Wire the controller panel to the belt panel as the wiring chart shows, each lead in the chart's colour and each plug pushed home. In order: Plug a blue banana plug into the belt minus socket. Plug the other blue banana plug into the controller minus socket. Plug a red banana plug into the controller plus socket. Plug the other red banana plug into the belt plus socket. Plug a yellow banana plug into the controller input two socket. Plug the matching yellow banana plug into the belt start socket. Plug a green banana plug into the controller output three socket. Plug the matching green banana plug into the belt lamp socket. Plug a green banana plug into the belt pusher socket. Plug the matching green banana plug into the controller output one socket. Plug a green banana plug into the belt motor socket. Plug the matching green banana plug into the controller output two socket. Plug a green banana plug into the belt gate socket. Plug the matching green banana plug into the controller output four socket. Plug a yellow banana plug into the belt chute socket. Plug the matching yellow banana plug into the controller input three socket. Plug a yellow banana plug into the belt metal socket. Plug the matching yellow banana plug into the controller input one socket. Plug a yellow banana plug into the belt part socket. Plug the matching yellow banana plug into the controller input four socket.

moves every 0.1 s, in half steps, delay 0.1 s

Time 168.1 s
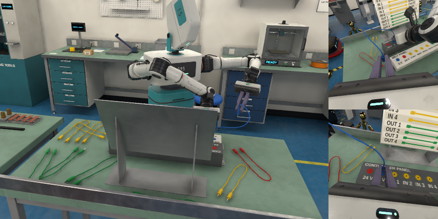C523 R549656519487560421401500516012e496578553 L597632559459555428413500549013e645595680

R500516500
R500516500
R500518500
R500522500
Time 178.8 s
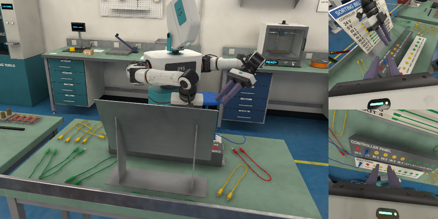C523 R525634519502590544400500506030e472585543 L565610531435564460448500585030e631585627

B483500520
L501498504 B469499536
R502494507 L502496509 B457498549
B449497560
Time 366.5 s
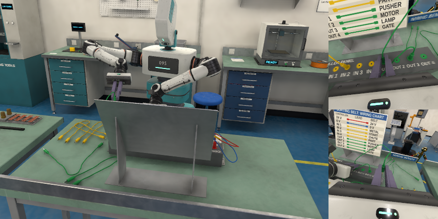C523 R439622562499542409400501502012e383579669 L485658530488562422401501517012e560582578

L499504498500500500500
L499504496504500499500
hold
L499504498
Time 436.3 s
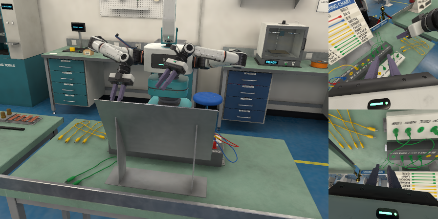C523 R437633563482575437595496468030e397570658 L495610574445564447431500573030e605581621

R498500499499498502500
hold
hold
R500500500 B502500500
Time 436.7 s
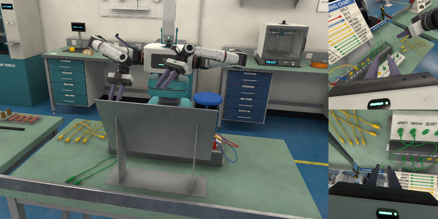C523 R435632562481574436596500472030e396570658 L495610574445564447431500573030e605581621

B509500498
B521500494
B535500491
B547499488
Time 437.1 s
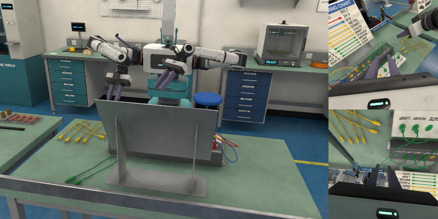C523 R433632557480574436596500471030e395570655 L493610569444564448432500573030e604581616

B555499486
B560499485
L498500499 B562499484
B560499484
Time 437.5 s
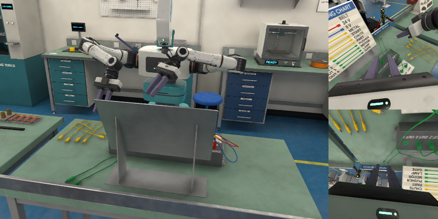C523 R421632536478574437594500467030e388570637 L481610545442564450435500576030e595581590

B555500486
B548500488
B538500490
B526499493
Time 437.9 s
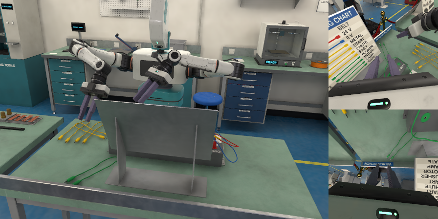C523 R410633517475574438593500463030e381570619 L470610523440565453438500579030e585581562

B512499497
hold
hold
hold
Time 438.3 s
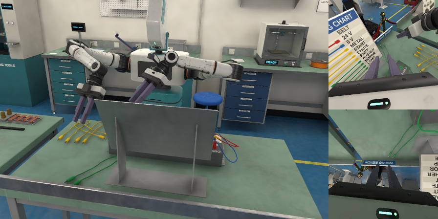C523 R407632514475574438592500462030e378570613 L467610519439565454439500579030e582581554

hold
hold
hold
R501510490
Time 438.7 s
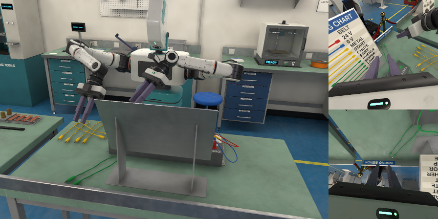C523 R407632514475574438592500462030e378570614 L467610520439564453439500579030e582581554

R499524477
R496544457
R496560443
R497570432500502500500
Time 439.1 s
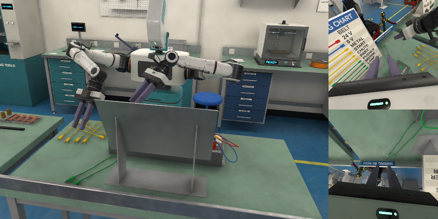C523 R407639507475575438592500462030e380573609 L467610519439564453439500579030e582581554

R497574426
R497576424
R497576426
R497572430498502501500
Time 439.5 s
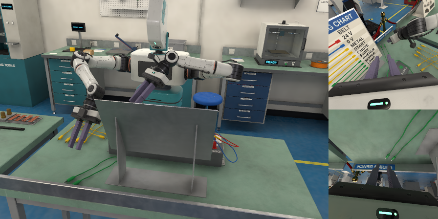C523 R406658489474575439592500461030e391586594 L467610519440565453439500579030e582581554

R498564437
R498546451
R498528470498500499500
R500512485
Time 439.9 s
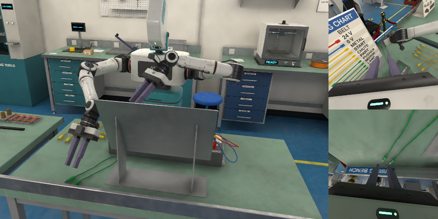C523 R406668479473575439592500460030e399595588 L467610519440565453439500579030e582581554

R500504494
hold
hold
hold
hold
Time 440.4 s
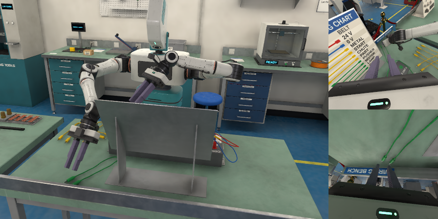C523 R406669478473574439592500460030e401597587 L467610519439564453439500579030e582581554

hold
L499500502
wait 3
R500510500
R500520500
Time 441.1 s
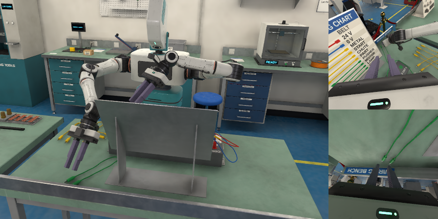C523 R405669478473574439592500460030e401597587 L467610520439564453439500579030e582581554

R502532499
R501538498
R500538500
R500528500
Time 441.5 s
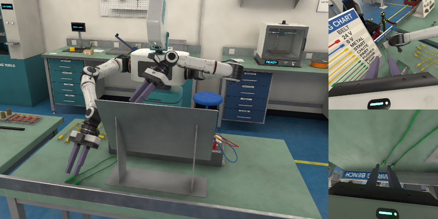C523 R406677477473574439592500460030e402600586 L467610520439564453439500579030e582581554

R502520501
R500510500
R500504500
R498502499500500500470
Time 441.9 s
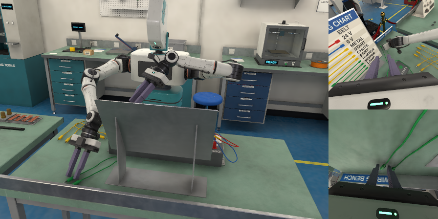C523 R406680477473574439592500460030e403603586 L467610520439564453439500579030e582581554

R500500500
hold
hold
hold
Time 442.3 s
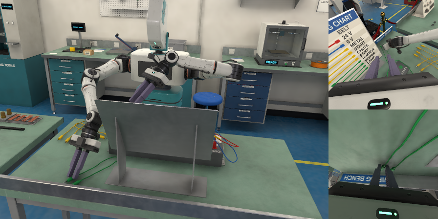C523 R406680477473574439592500460014e403603586 L467610520439564453439500579030e582581554

hold
R500498500
R500488500
R500470500
R499440504498498501500
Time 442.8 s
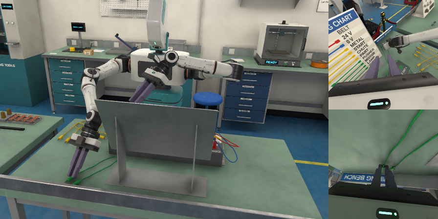C523 R406677478473574438592500460013e403601586 L467610520439565453439500579030e582581554

R499414510493498502500
R498394520489498503500
R500386529487498502500e453424540
R499380531484498504500
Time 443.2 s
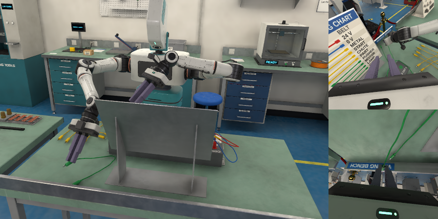C523 R406655482473568432592499462013e393587593 L467610520439564454439500579030e582581554

R499378531482496505500 L498500501500500500540
R499378533482496505500 L487500509500500500540
R499378533482498505500 L470500518500500500540
R499378533482498505500 L442500535500500500540
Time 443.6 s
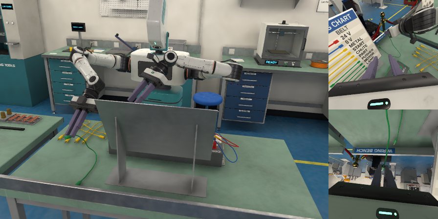C523 R405628489472557423593497464013e385575603 L464610522439565454439500579062e579581553

R499378533482496505500 L419498547500500500540
R499378533482496505500e482456549 L410500553498500499528
R499378531482496505500e485458550 L412500551
R500382529484498504500 L434500539
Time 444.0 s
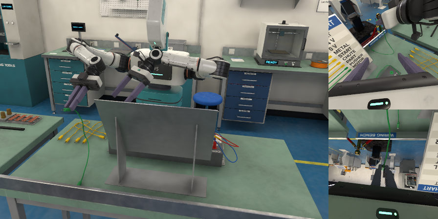C523 R405602496473545415595495468013e380565615 L445610532439564453439500579109e560576550

R500384523487498502500 L457500525
R502390513 L480500513e479490502
R503396505498500501500
R502404501
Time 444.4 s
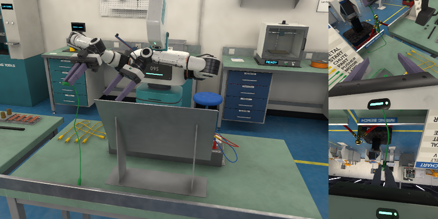C523 R405577499473539412595495469013e381558620 L440610536439564453439500579109e553574550

R500416500
R498436499
R500454500498500501500
R500466500
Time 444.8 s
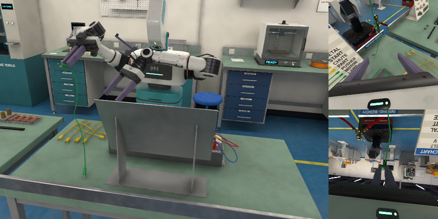C523 R405564499473539412595495469013e384555621 L440610536439564453439500579109e553574550

R500470500
R500470500
R500470500
R498466499
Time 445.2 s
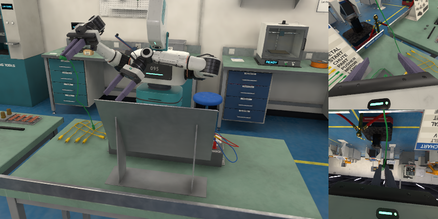C523 R405557499473538412595495469013e385553621 L440610536439564453439500579109e553574550

R498458499
R502444501e523478499
R502432501e530474498
R499428502
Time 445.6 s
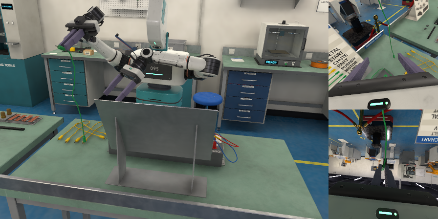C523 R405546499473538412595495469013e389549620 L440610536439564453439500579109e553574550

R499432502
R500448500
R501466498
R500484500
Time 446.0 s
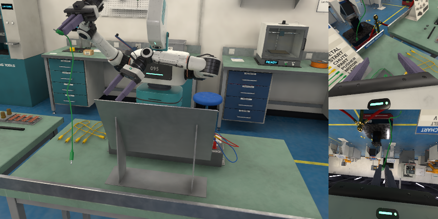C523 R405533499473538412595495469013e396545618 L440610536439564453439500579109e553574550

R498492499
hold
R500500500
hold
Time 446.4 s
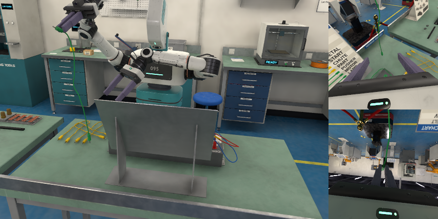C523 R405532499473538412595495469013e397545618 L440610536439564453439500579109e553574550

hold
hold
hold
hold
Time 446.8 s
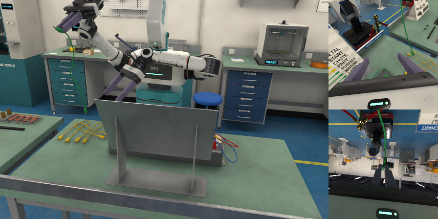C523 R405532499473538412595495469013e397545618 L440610536439564453439500579109e553574550

hold
hold
hold
hold
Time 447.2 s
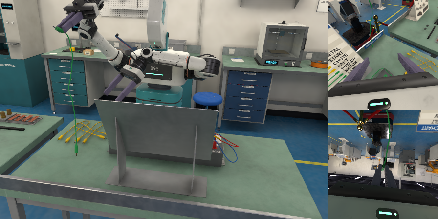C523 R405532499473538412595495469013e396545618 L440610536439564453439500579109e553574550

hold
hold
hold
hold
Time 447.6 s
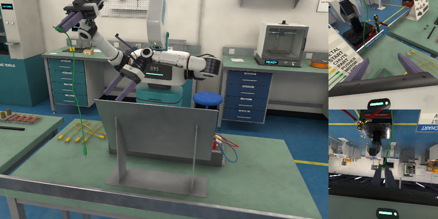C523 R405532499473538412595495469013e396545618 L440610536439564453439500579109e553574550

hold
hold
hold
hold
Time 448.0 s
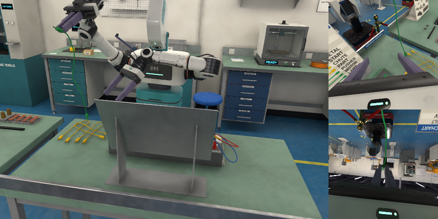C523 R405532499473538412595495469013e396545618 L440610536439564453439500579109e553574550

hold
hold
hold
hold
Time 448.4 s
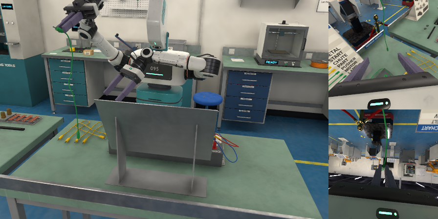C523 R405532499473538412595495469013e396545618 L440610536439564453439500579109e553574550

hold
hold
hold
hold
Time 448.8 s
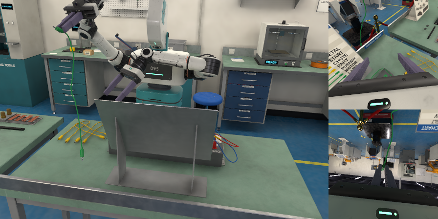C523 R405532499473538412595495469013e396545618 L440610536439564453439500579109e553574550

hold
hold
hold
hold
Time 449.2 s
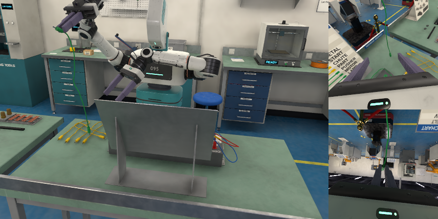C523 R405532499473538412595495469013e396545618 L440610536439564453439500579109e553574550

hold
hold
hold
hold
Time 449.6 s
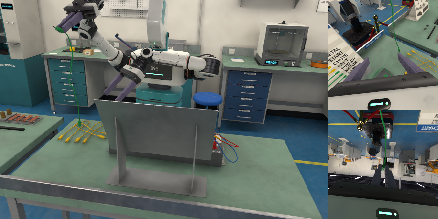C523 R405532499473538412595495469013e396545618 L440610536439564453439500579109e553574550

hold
hold
hold
hold
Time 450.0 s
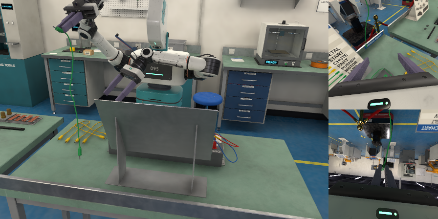C523 R405532499473538412595495469013e396545618 L440610536439564453439500579109e553574550

hold
hold
hold
hold
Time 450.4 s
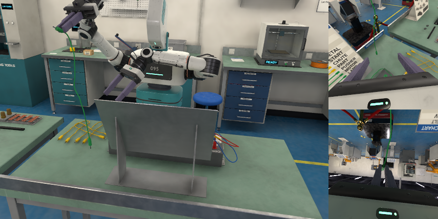C523 R405532499473538412595495469013e396545618 L440610536439564453439500579109e553574550

hold
hold
hold
hold
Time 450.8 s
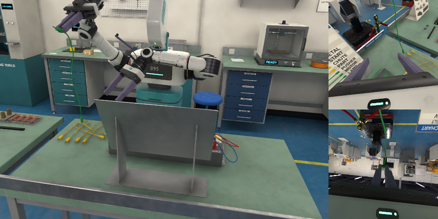C523 R405532499473538412595495469013e396545618 L440610536439564453439500579109e553574550

hold
hold
hold
hold
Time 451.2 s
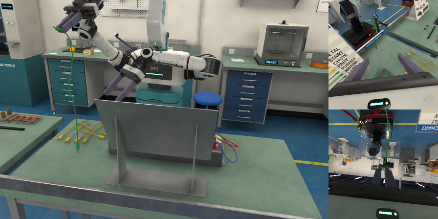C523 R405532499473538412595495469013e396545618 L440610536439564453439500579109e553574550

hold
hold
hold
hold
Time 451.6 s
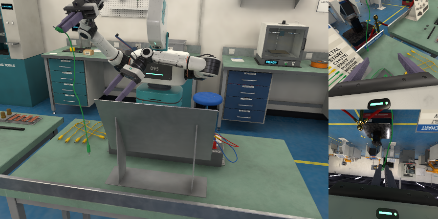C523 R405532499473538412595495469013e396545618 L440610536439564453439500579109e553574550

hold
hold
hold
hold
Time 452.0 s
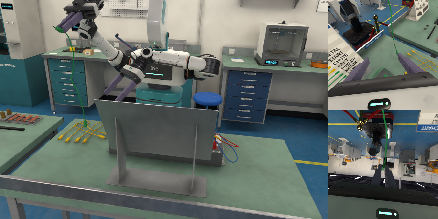C523 R405532499473538412595495469013e396545618 L440610536439564453439500579109e553574550

hold
hold
hold
hold
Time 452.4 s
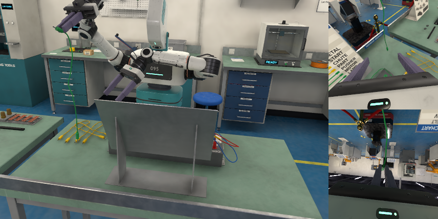C523 R405532499473538412595495469013e396545618 L440610536439564453439500579109e553574550

hold
hold
hold
hold
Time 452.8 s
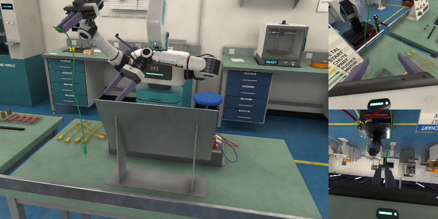C523 R405532499473538412595495469013e396545618 L440610536439564453439500579109e553574550

hold
hold
hold
hold
